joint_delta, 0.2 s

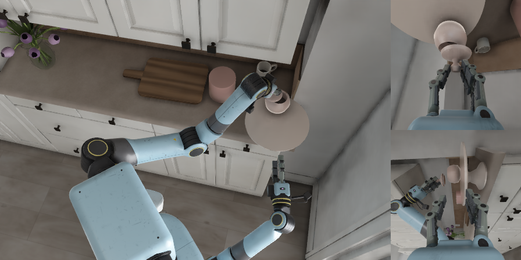R joints 25 0 101 69 -61 -142, 606 -55 1015, 57 82 0, 0 0 -100, 45. L joints 72 -14 71 -22 -102 14, 726 164 1127, 62 17 -77, -25 97 1, 24. Torso joints 378. Camera 128 -356 2261, 20 41 -89, 85 -52 -5

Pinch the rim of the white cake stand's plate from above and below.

R503500509497498506500 L525501494501487499495 T484
